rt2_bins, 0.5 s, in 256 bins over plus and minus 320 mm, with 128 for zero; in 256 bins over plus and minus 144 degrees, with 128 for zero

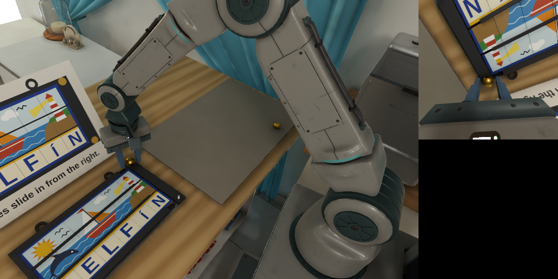R 579 25 33, 1 0 -100, 47 88 0, 34. Camera 189 395 626, 29 -66 -70, -87 -48 9

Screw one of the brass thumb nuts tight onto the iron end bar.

0 128 128 128 128 128 134 176
